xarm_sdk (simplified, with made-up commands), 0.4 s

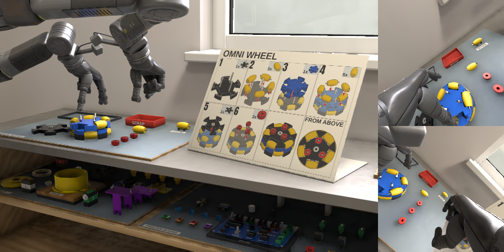R 428 -289 130, 0 0 -100, 99 15 0, 26, tips 16 18 106, 16 75 108, 6 43 74, -10 40 66, -21 39 59. L 465 -80 103, 0 0 -100, -100 -9 0, 96, tips 15 12 123, 24 -106 124, 6 -106 125, -10 -40 66, -21 -39 59. Base. Camera -662 -1024 361, 86 47 -22, 48 -88 -1
right.set_servo_cartesian([428.0, -288.8, 130.2, -180.0, -0.1, 98.7])
right.set_gripper_position(232)
right.move_thumb(16.3, 18.1, 106.4)
right.move_index(16.2, 75.2, 107.7)
right.move_middle(6.1, 43.3, 74.0)
right.move_ring(-10.0, 39.9, 65.8)
right.move_little(-21.2, 39.1, 59.5)
left.set_servo_cartesian([465.2, -80.1, 102.6, -179.9, 0.2, -85.1])
left.set_gripper_position(850)
left.move_thumb(15.5, 12.4, 123.0)
left.move_index(23.6, -106.0, 124.2)
left.move_middle(6.2, -106.4, 125.3)
left.move_ring(-9.5, -40.0, 65.8)
left.move_little(-21.3, -38.9, 59.4)
base.move(0.0, 0.0, 0.0)

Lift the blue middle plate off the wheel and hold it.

right.set_servo_cartesian([428.2, -286.9, 130.8, -179.9, -0.1, 98.6])
right.set_gripper_position(236)
right.move_thumb(15.9, 18.7, 106.4)
right.move_index(16.7, 74.6, 107.7)
right.move_middle(6.1, 43.3, 74.1)
right.move_ring(-10.1, 40.4, 65.6)
right.move_little(-20.9, 39.0, 59.5)
left.set_servo_cartesian([465.0, -78.3, 98.4, -179.9, 0.3, -85.1])
left.move_index(23.9, -105.5, 124.2)
left.move_middle(6.2, -106.6, 125.3)
left.move_ring(-9.6, -40.0, 65.4)
left.move_little(-21.5, -39.1, 59.2)
base.move(0.0, -0.1, 0.0)
